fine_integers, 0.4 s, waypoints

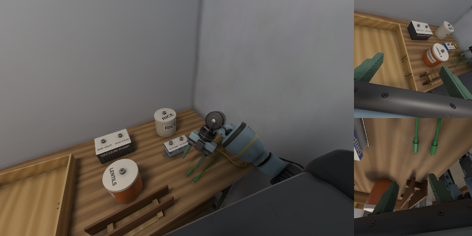R 400 -207 113, -14 51 -85, -79 -57 -22, 60. L 270 433 308, 73 -46 -51, -36 -89 30, 110. Base. Head -20 39. Camera 88 -30 635, 73 -27 -63, -34 -94 0
39958,-20741,11339,-24084,11529,4991,5999,27005,43296,30773,23854,-2551,12317,11000,0,0,0,-3502,6791

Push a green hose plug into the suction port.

40079,-22053,6586,-23311,15336,6349,5999,27011,43303,30769,23853,-2552,12316,11000,-17,-24,-1,-3496,6791
